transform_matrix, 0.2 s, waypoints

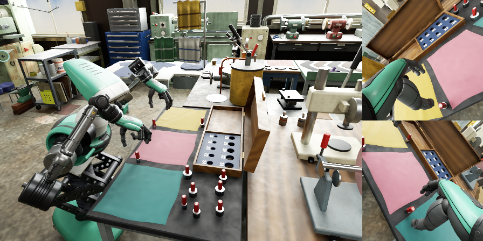R 440 -209 104, 0 0 -100, 90 43 0, 70, tips 15 4 124, 24 87 126, 6 90 125, -10 40 66, -21 39 60. L 475 59 139, 0 0 -100, -99 11 0, 69, tips 15 -4 124, 24 -87 126, 6 -90 125, -10 -41 67, -21 -39 60. Base. Camera 762 -932 606, -16 87 -47, 99 16 -3
right matrix: -0.430 0.903 -0.002 0.440 0.903 0.430 0.000 -0.209 0.001 -0.001 -1.000 0.104; gripper: 0.070; thumb: 0.015 0.004 0.124; index: 0.024 0.087 0.126; middle: 0.006 0.090 0.125; ring: -0.010 0.040 0.066; little: -0.021 0.039 0.060
left matrix: -0.109 -0.994 0.000 0.475 -0.994 0.109 0.000 0.059 0.000 0.000 -1.000 0.139; gripper: 0.069; thumb: 0.015 -0.004 0.124; index: 0.024 -0.087 0.126; middle: 0.006 -0.090 0.125; ring: -0.010 -0.041 0.067; little: -0.021 -0.039 0.060
base: 0.000 0.000 0.000

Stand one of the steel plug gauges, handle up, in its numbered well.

right matrix: -0.430 0.903 -0.001 0.440 0.903 0.430 0.000 -0.209 0.001 -0.001 -1.000 0.097; gripper: 0.049; thumb: 0.015 0.016 0.124; index: 0.024 0.076 0.126; middle: 0.006 0.078 0.125
left matrix: -0.209 -0.978 -0.001 0.468 -0.978 0.209 0.001 0.062 0.000 0.001 -1.000 0.132; gripper: 0.048; thumb: 0.015 -0.017 0.124; index: 0.024 -0.076 0.126; middle: 0.006 -0.078 0.125; little: -0.021 -0.039 0.059
